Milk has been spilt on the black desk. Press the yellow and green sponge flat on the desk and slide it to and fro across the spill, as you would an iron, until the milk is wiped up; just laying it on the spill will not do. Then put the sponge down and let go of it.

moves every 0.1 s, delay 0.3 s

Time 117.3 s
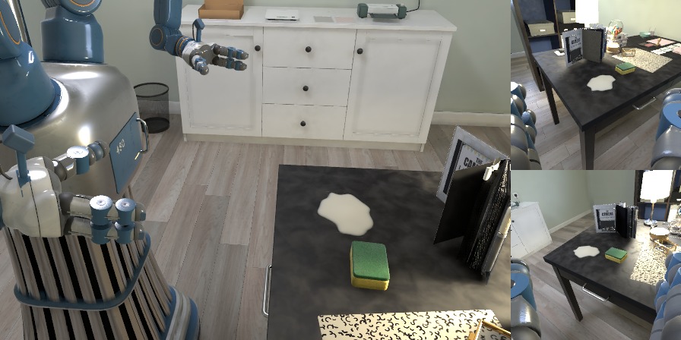C532 R453572358584514552549518415115t500428616i515570617m485570617e396494360 L478586517576513436436492423114t500572616i515429617m485429617e437505574

hold
R506501504499501501500
R517502510498502502500
R529503516498504504500
R538505521496506506500
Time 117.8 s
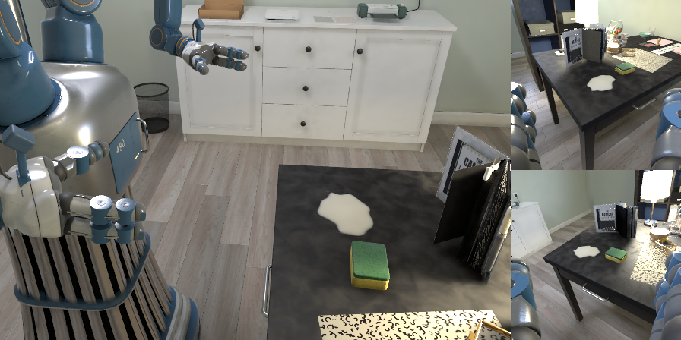C532 R454572358584514552549518415115t500428616i515570617m485570617e396494360 L478586517576513436436492423114t500572616i515429617m485429617e437505574

R541506524495506507500
R542507524495507508500
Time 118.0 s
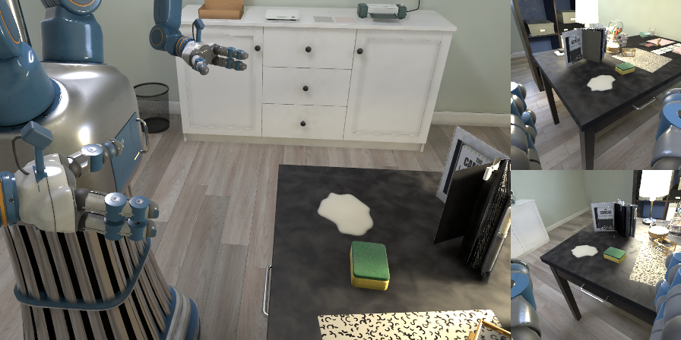C532 R459572361585516550547518414115t500428616i515570617m485570617e397493361 L478586517576513436436492423114t500572616i515429617m485429617e437505574

R543509523495508508500
R543509523494508508500
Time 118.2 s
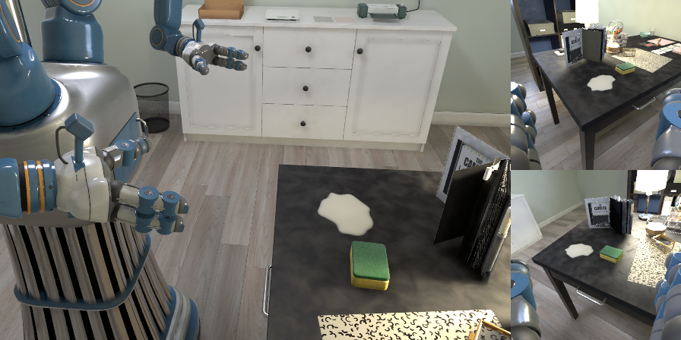C532 R468574366586522545542517411115t500428616i515570617m485570617e400491363 L478586517576513436436492423114t500572616i515429617m485429617e437505574

R543510524494508508500
R542511523494508509500
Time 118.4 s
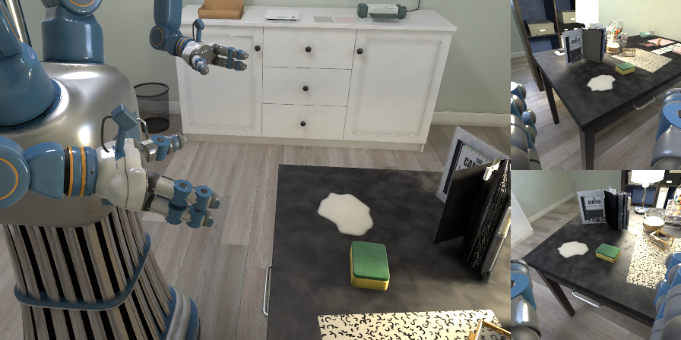C532 R477576371587529540536516408115t500428616i515570617m485570617e403489366 L478586517576513436436492423114t500572616i515429617m485429617e437505574

R542514523494508509500
R542515522494508509500
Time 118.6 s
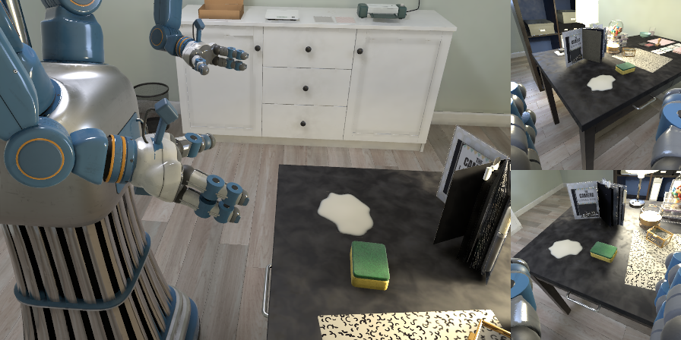C532 R487578376587535533530514406115t500428616i515570617m485570617e408488368 L478586517576513436436492423114t500572616i515429617m485429617e437505574

R542517521494508509500
R541519521494508508500
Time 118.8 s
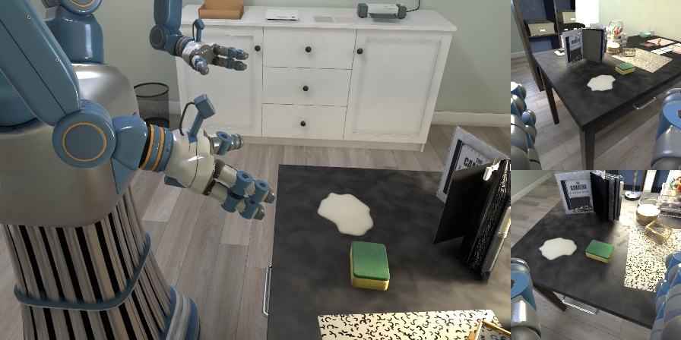C532 R496580381586543527524512404115t500428616i515570617m485570617e413488370 L478586517576513436436492423114t500572616i515429617m485429617e437505574

R540522520494509508500
R539524519494509508500
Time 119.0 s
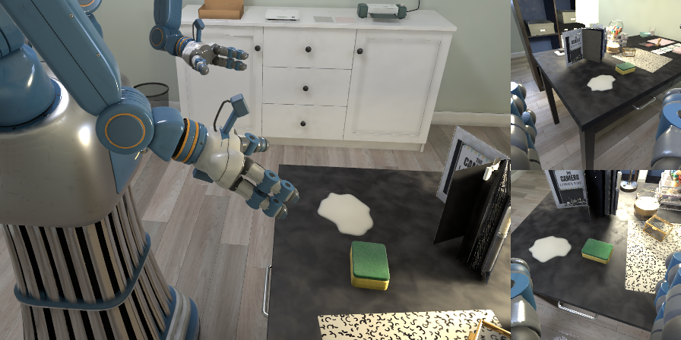C532 R505584386585549520518509402115t500428616i515570617m485570617e420489373 L478586517576513436436492423114t500572616i515429617m485429617e437505574

R538528517494508508500e548513551
R536532515494507508500e548517562
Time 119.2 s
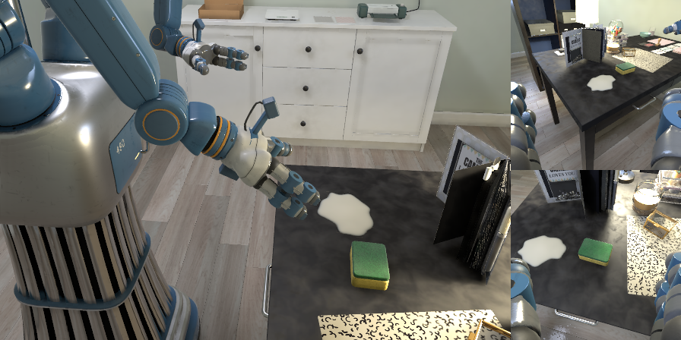C532 R514589391582555513511506401115t500428616i515570617m485570617e428491378 L478586517576513436436492423114t500572616i515429617m485429617e437505574

R533535512494507507500e545524568
R528538509494507506500e539532567
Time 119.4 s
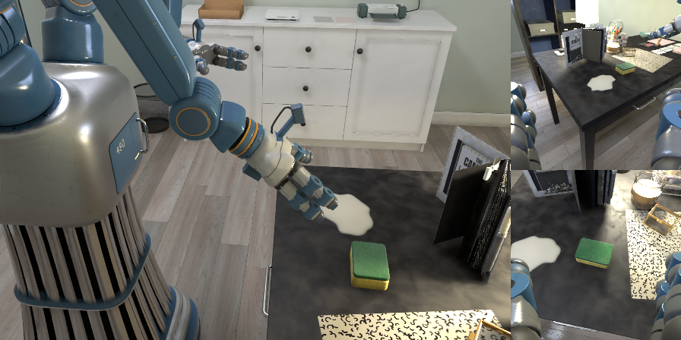C532 R523595395579561506505503400115t500428616i515570617m485570617e438494385 L478586517576513436436492423114t500572616i515429617m485429617e437505574

R522535506495506505500e529534552
R515529502e518530532
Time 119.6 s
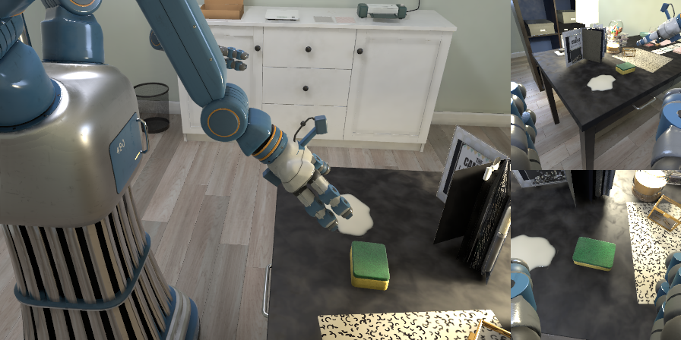C532 R530602398575566500500499400115t500428616i515570617m485570617e448498398 L478586517576513436437492423114t500572616i515429617m485429617e437505574

R508518499
R502508499499501500500
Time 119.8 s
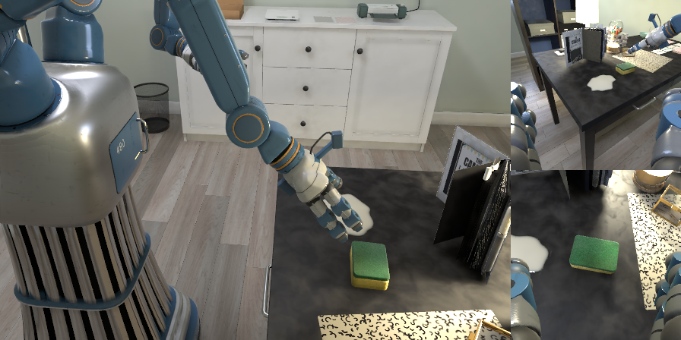C532 R536611400572569494496495400115t500428616i515570617m485570617e457505412 L478586517576513436436492423114t500572616i515429617m485429617e437505574

L499499500
hold
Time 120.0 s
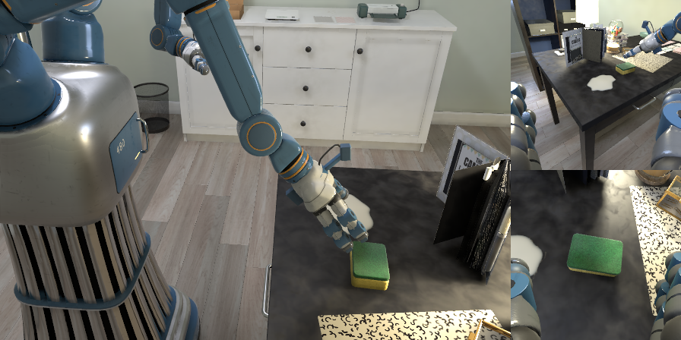C532 R539617401571570491494494400115t500428616i515570617m485570617e461512419 L478586517576513436436492423114t500572616i515429617m485429617e437505574

hold
hold
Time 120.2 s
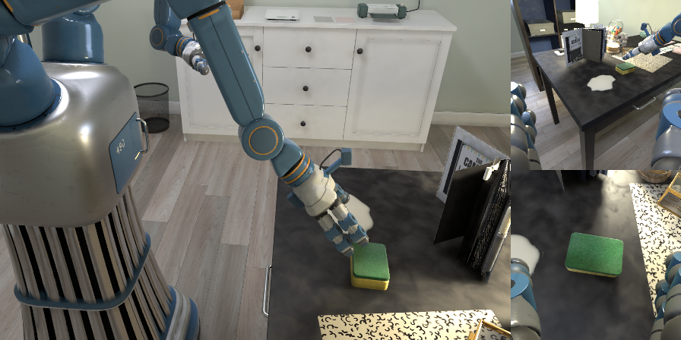C532 R539618400571570491493493400115t500428616i515570617m485570617e462514420 L478586517576513436436492423114t500572616i515429617m485429617e437505574

R507508498t500502500i500498500m500498500
R515519496t500503501i500498501m500498501e508525502
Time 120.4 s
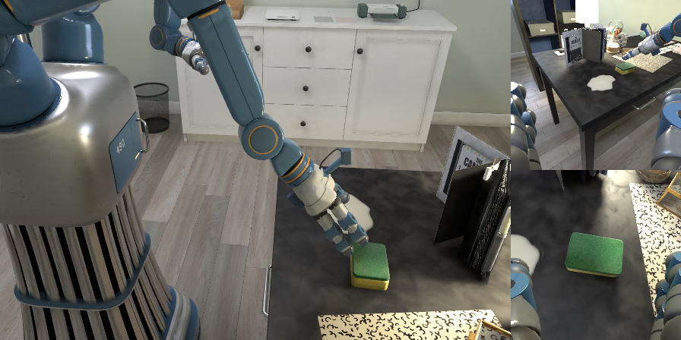C532 R539618400571570490493493400115t500428616i515570617m485570617e462514421 L478586517576513436436492423114t500572616i515429617m485429617e437505574

R520531494t500509504i500493503m500493503e511540506
R522538494t500501500i500499500m500499500e510549507
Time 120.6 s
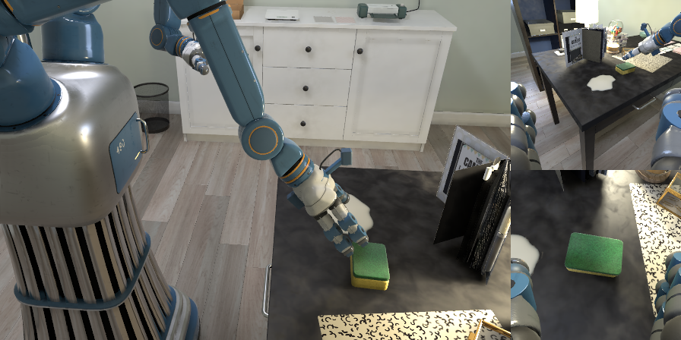C532 R539618400571570490493493400115t500428616i515570617m485570617e462514421 L478586517576513436436492423114t500572616i515429617m485429617e437505574

R518539496t500506503i500494502m500494502e508551506
R513534497t500511503i500491502m500491502e504544502
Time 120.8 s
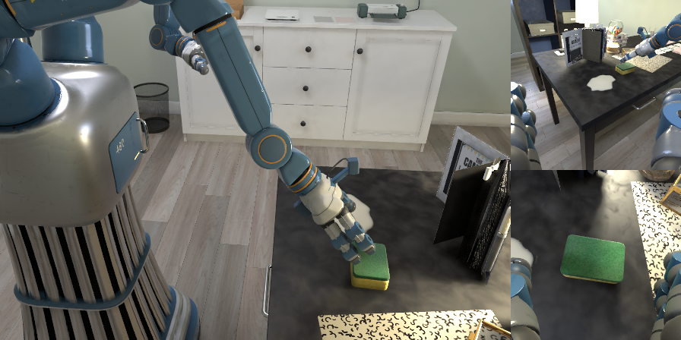C532 R543623399571570490493493400115t500431616i515569618m485569618e464519421 L477586517576513436436492423114t500572616i515429617m485429617e437505574

R508525498t500513504i500490503m500490503
R503518499500501500500t500509502i500493502m500493502
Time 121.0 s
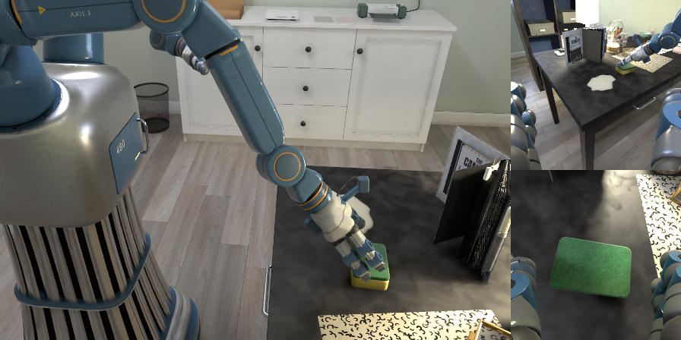C532 R548632398571570490493493400111t500433618i515566619m485566619e466530422 L478586517576513436436492423114t500572616i515429617m485429617e437505574

R501509500t500491496i500507497m500507497
Rt500493498i500505498m500505498
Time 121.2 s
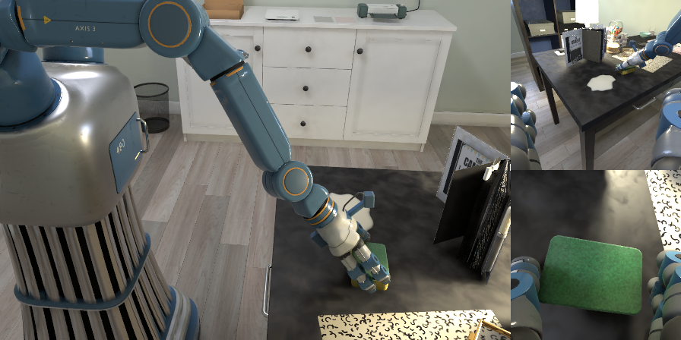C532 R551639397571570490493493400100t500439620i515561620m485561620e467540423 L478586517576513436436492423114t500572616i515429617m485429617e437504574

Rt500498499i500502499m500502499
Rt500502500
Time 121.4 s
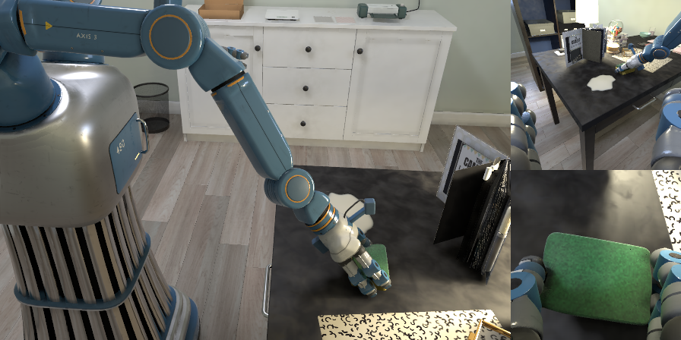C532 R552642398571570490493493400093t500443621i515558621m485558621e467544422 L477586517576513436436492423114t500572616i515429617m485429617e437504574

Rt500494497i500506498m499507498
Rt500491496m499508497
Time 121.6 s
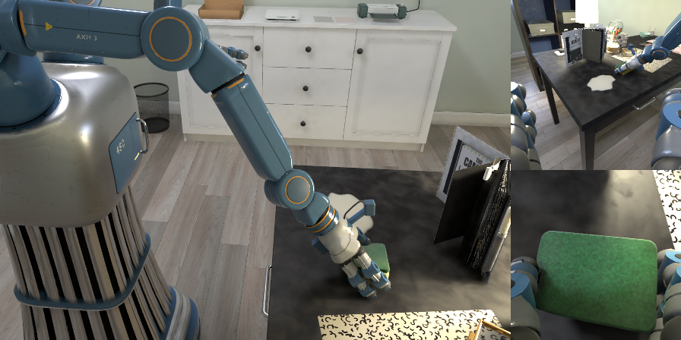C532 R552642398571570490493493400104t500436619i515562620m485562620e467545422 L478586517576513436436492423114t500572616i515429617m485429617e437504574

Rt500497497i500501498m500502498
Rt500507499i500493499m500492499
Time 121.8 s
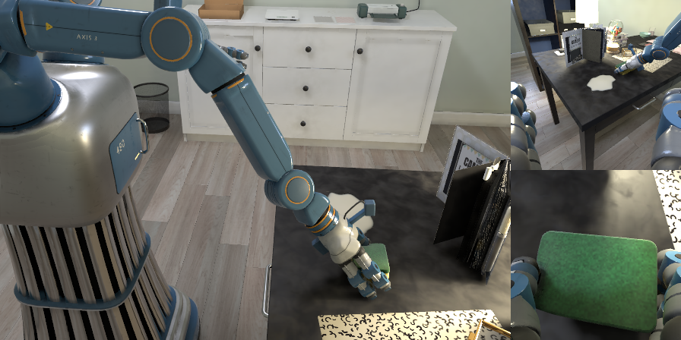C532 R552642398571570490493493400103t500437619i515562620m485562620e467545422 L478586517576513436436492423114t500572616i515429617m485429617e437504574

Rt500512500i500490499m500489499
Rt500512500i500490499m500489499
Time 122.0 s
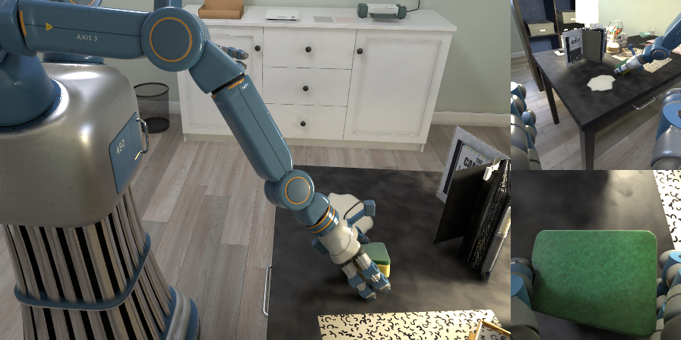C532 R552642398571570490493493400114t500431616i515566618m485567618e467545422 L478586517576513436436492423114t500572616i515429617m485429617e437505574

Rt500512500i500490499m499488500
Rt500509500i500494500m499492500
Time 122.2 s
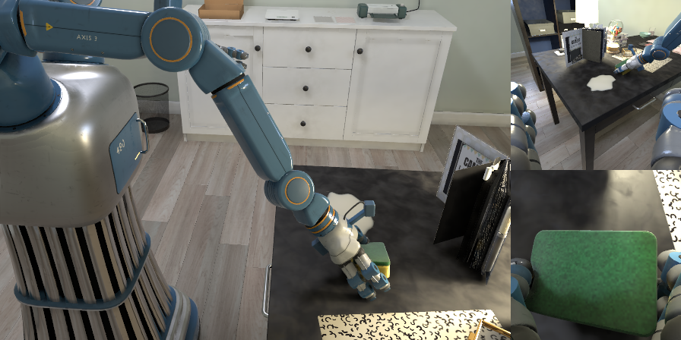C532 R551642397571570490493493401105t500435616i515561618m485563618e467545422 L478586517576513436436492423114t500572616i515429617m485429617e437505574

Rt500505501m499495501
Rt500509501i500493501m499492501
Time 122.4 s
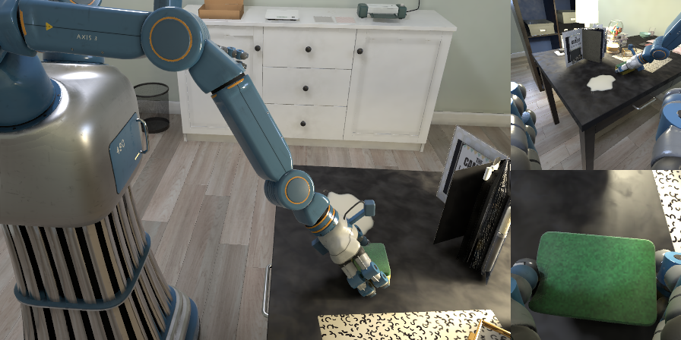C532 R552642397571570490493493401092t500442616i515555617m486557617e467545422 L478586517576513436436492423114t500572616i515429617m485429617e437504574

R499498502t500511500i500490500m499489500
R496488507500499500500m499490500
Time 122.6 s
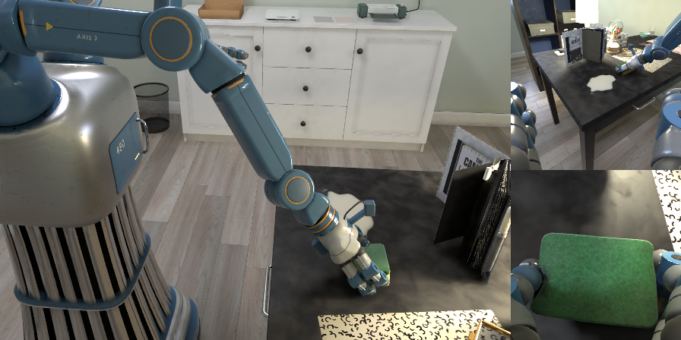C532 R552642397571570490493493401086t500446616i515553617m486554617e467545422 L478586517576513436436492423114t500572616i515429617m485429617e437505574

R492480516500497500500t500510500i500491500m499491500
R484479532499493500500t500510499i500490500m499491500
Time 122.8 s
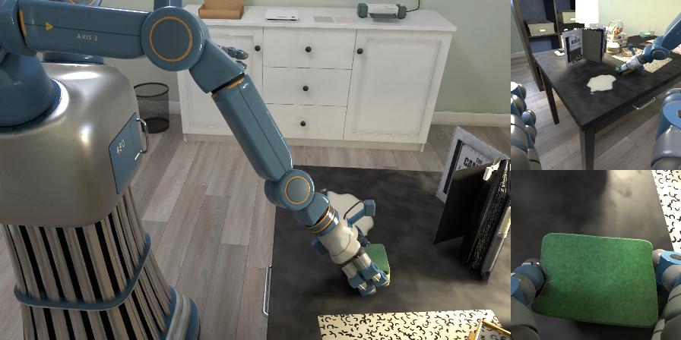C532 R551642397571570490493493401082t500448616i516552618m486553617e467545423 L478586517576513436436492423114t500572616i515429617m485429617e437505574

R477486543499489500500i500491499m499491499
R476495547499488500500t500506499i500493499m500493499
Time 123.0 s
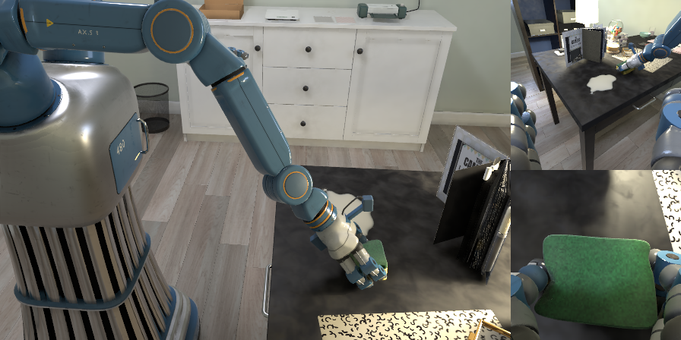C532 R550639399571570490494493400074t500452616i516548617m485548617e467542424 L478586517576513436436492423114t500572616i515429617m485429617e437505574

R477505546499488500500e496493528
R479515540499490500500t500503500i500496500m500496500e497504523
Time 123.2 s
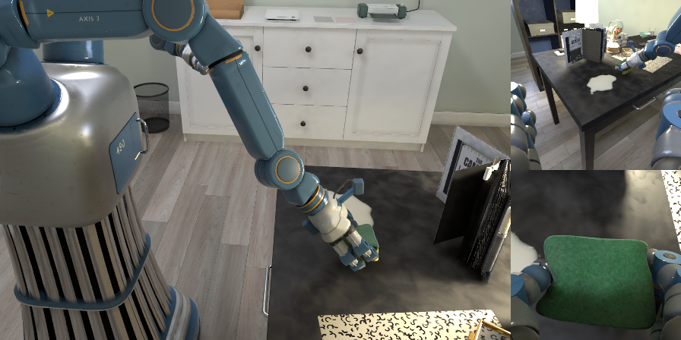C532 R546635408571570494500492400069t500455616i516546618m485546617e467536429 L478586517576513436436492423114t500572616i515429617m485429617e437505574

R483521531499492500500m500497500
R490521518t500502500i500497500m500498500
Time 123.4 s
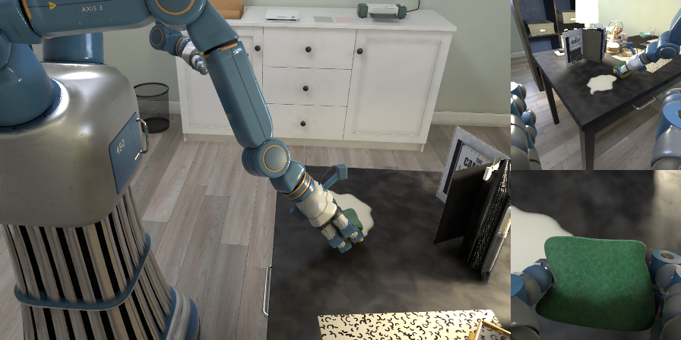C532 R541635418571570501509491401066t500455616i516544617m485544617e466532437 L478586517576513436436492423114t500572616i515429617m485429617e437505574

R496515507t500502500i500497500
R498508502i500497500
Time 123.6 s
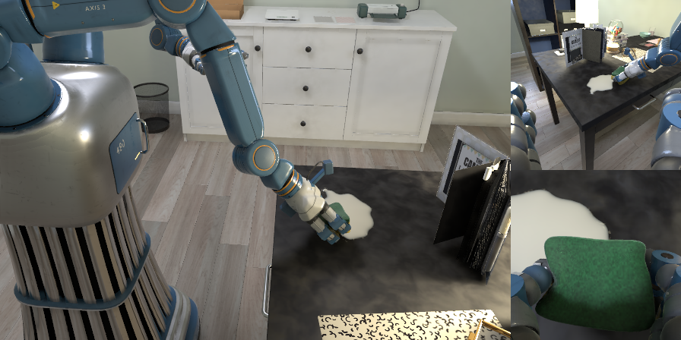C532 R536639426571570505516490402067t500455616i516544617m485544617e465532442 L478586517576513436436492423114t500572616i515429617m485429617e437505574

Rt500501500i499497500
Ri499497500m498497500
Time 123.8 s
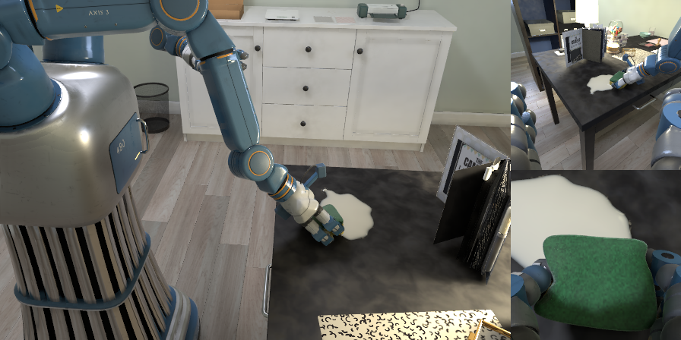C532 R535642429571570506518490402068t500455616i516545617m486544617e465536445 L478586517576513436436492423114t500572616i515429617m485429617e437505574

hold
R501506501
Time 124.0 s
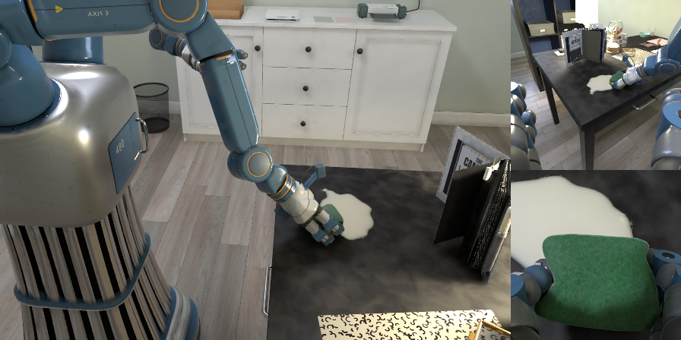C532 R535642429572569507518490402068t500456616i516545617m487545617e465537446 L477586517576513436436492423114t500572616i515429617m485429617e437504574

R509504501
R521502502
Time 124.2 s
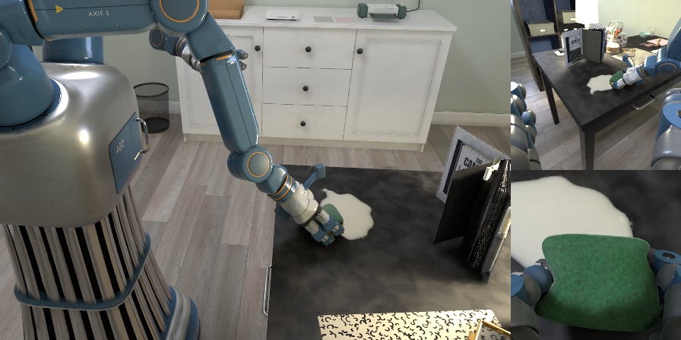C532 R535642429572569507518491402068t500456615i516546617m487546617e465537446 L477586517576513436436492423114t500572616i515429617m485429617e437505574

R536502504m498497501
R546503505i500497500
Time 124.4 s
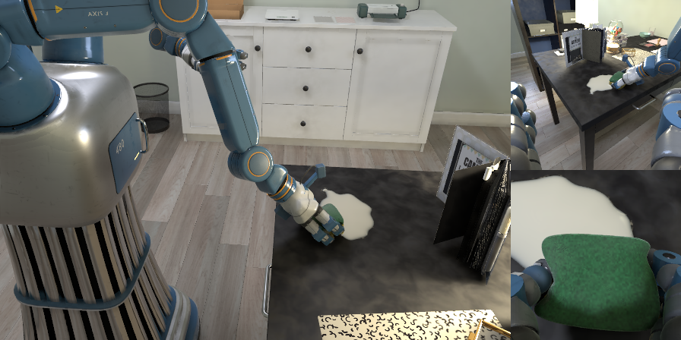C532 R535642429571570507518491402068t500455615i516546618m487546617e465537445 L477586517576513436436492423114t500572616i515429617m485429617e437505574

R549503505500500501500t500502500
R546503506m498497500
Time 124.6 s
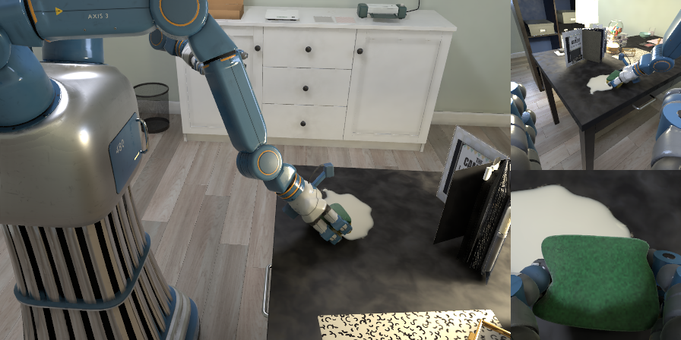C532 R541642430571570507519490402070t500454616i515546618m486546617e466538444 L477586517576513436436492423114t500572616i515429617m485429617e437505574

R535503508
R519503510
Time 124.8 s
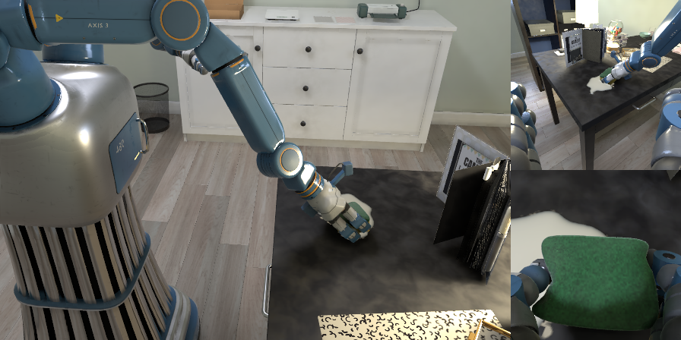C532 R552642432571570507519490402071t500453616i516546618m487546617e466542440 L477586517576513436436492423114t500572616i515429617m485429617e437504574

R500503512500500499500
R483503512
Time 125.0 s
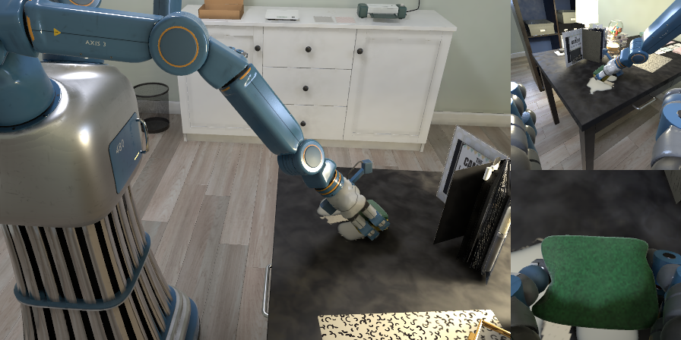C532 R561642434570571507519491402071t500453615i516546618m487546617e467549432 L477586517576513436436492423114t500572616i515429617m485429617e437504574

R467503505
R457503496
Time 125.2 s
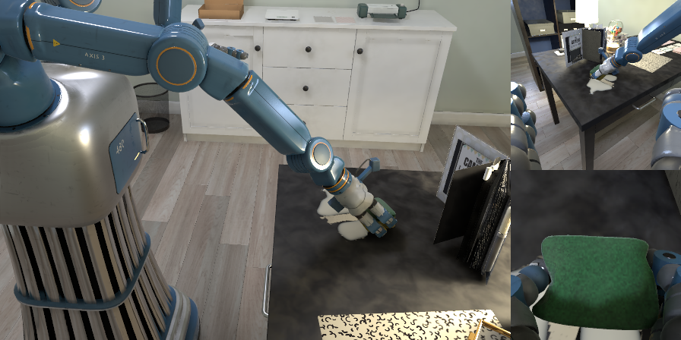C532 R564642436571571507519491402072t500453615i516546618m487547617e466554429 L477586517576513436436492423114t500572616i515429617m485429617e437504574

R453503491e494478531
R456502494
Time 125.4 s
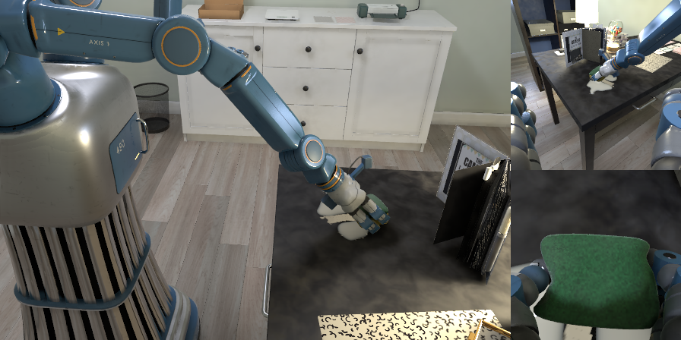C532 R559643439571570508520491402072t500453615i516546618m487547617e466551437 L478586517576513436436492423114t500572616i515429617m485429617e437504574

R466502502
R480502509
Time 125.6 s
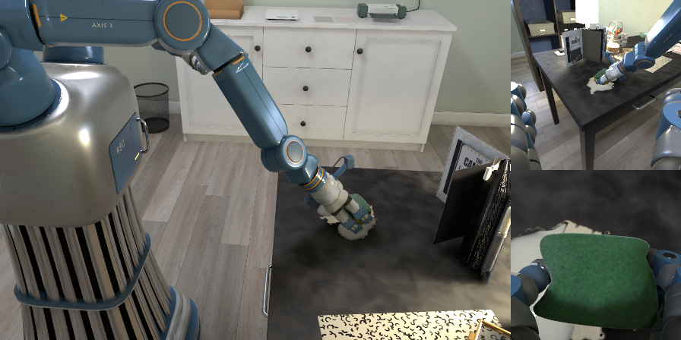C532 R549642438571570508519491402072t500453615i516546618m487547617e465545446 L477586517576513436436492423114t500572616i515429617m485429617e437505574

R498502514
R514502514
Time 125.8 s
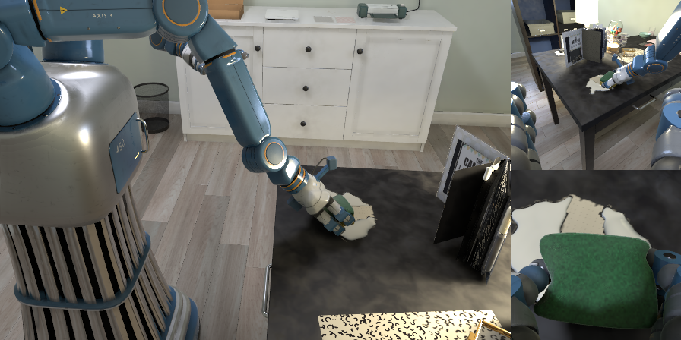C532 R540642437571570507519491402072t500452616i516546618m487547617e464540451 L478586517576513436436492423114t500572616i515429617m485429617e437505574

R531503511
R542503507
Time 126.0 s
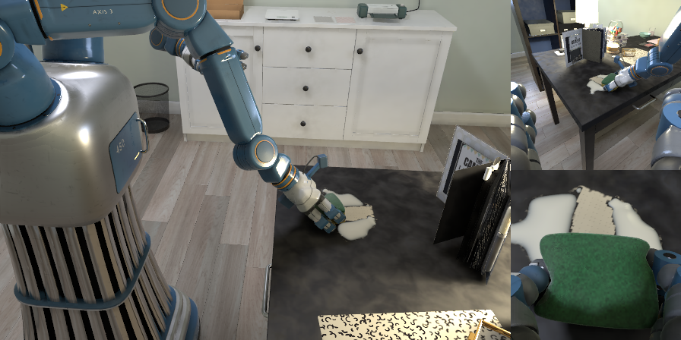C532 R537642439571570507519490402072t500453615i516546618m487547617e463539455 L477586517576513436436492423114t500572616i515429617m485429617e437505574

R546503504e507527472
R543503505
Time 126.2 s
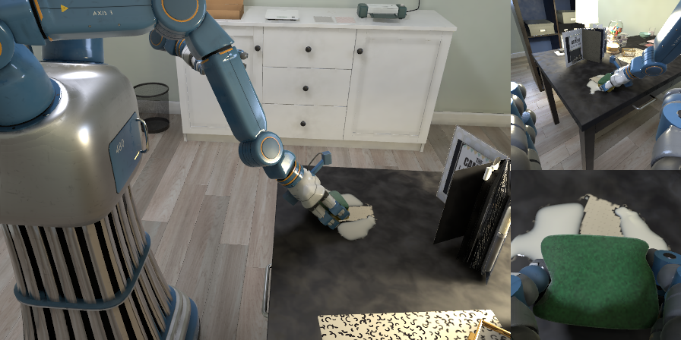C532 R542642443571570507519490402072t500453615i516546618m487547617e462540456 L477586517576513436436492423114t500572616i515429617m485429617e437505574

R532503509
R518503511
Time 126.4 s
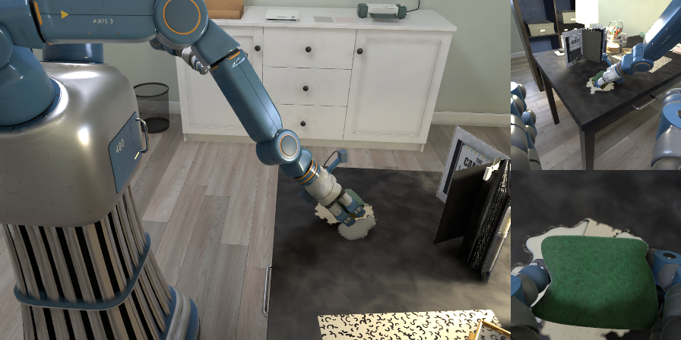C532 R552642444571570507519490402072t500452615i516546618m487546617e464544451 L477586517576513436436492423114t500572616i515429617m485429617e437505574

R499503512
R482503512
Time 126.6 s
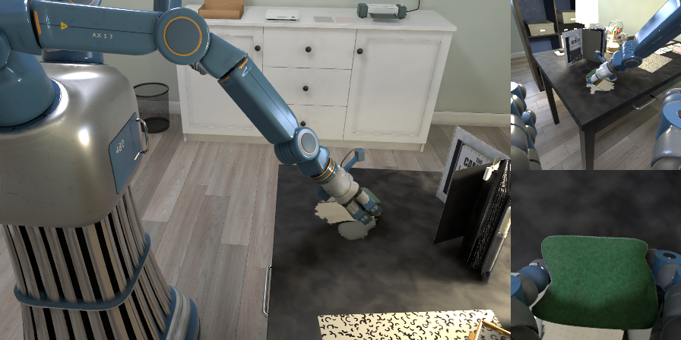C532 R560642446571570507519490402072t500453615i516546618m487547617e465550445 L477586517576513436436492423114t500572616i515429617m485429617e437504574

R467504505
R457503497
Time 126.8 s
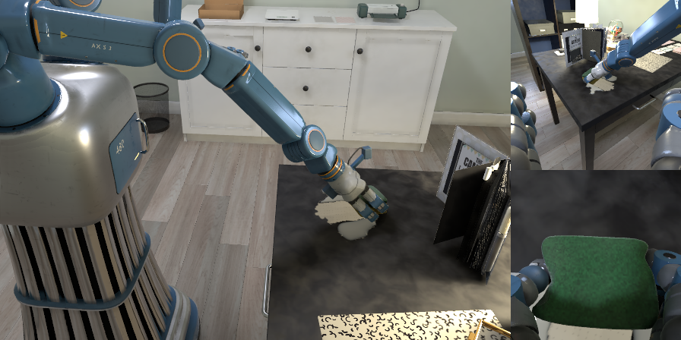C532 R563642448571570507519491402072t500453615i516546618m487547617e465554441 L477586517576513436436492423114t500572616i515429617m485429617e437504574

R453503492
R456503495
